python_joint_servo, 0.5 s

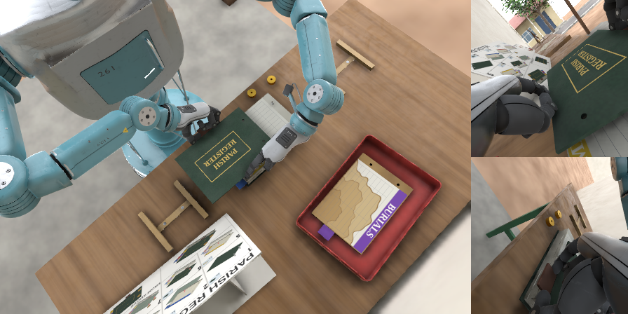R joints 108 18 -106 118 58 -42 16, 418 71 872, 34 2 -94, -7 100 0, 17, tips 18 25 106, 17 69 107, 6 45 62. L joints 86 43 -81 76 129 -55 -66, 582 142 867, 1 -31 -95, -17 94 -30, 0, tips 33 -78 95, 29 -109 122, 5 -40 64. Torso joints 213. Base. Camera 807 -22 1711, -33 12 -94, 59 80 -10
right.servo_j([1.893, 0.309, -1.850, 2.067, 1.018, -0.732, 0.280])
right.gripper.move(0.017)
right.move_thumb(0.018, 0.025, 0.106)
right.move_index(0.017, 0.069, 0.107)
right.move_middle(0.006, 0.045, 0.062)
left.servo_j([1.503, 0.753, -1.409, 1.324, 2.247, -0.964, -1.143])
left.gripper.move(0.000)
left.move_thumb(0.033, -0.078, 0.095)
left.move_index(0.029, -0.109, 0.122)
left.move_middle(0.005, -0.040, 0.064)
torso.move(0.213)
base.move(0.000, 0.000, 0.000)

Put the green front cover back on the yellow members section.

right.servo_j([1.863, 0.077, -1.811, 1.855, 1.027, -0.755, 0.301])
right.gripper.move(0.002)
right.move_thumb(0.017, 0.037, 0.101)
right.move_index(0.019, 0.056, 0.102)
left.servo_j([1.476, 0.856, -1.359, 1.241, 2.312, -1.123, -1.305])
left.move_thumb(0.032, -0.077, 0.095)
left.move_index(0.037, -0.109, 0.122)
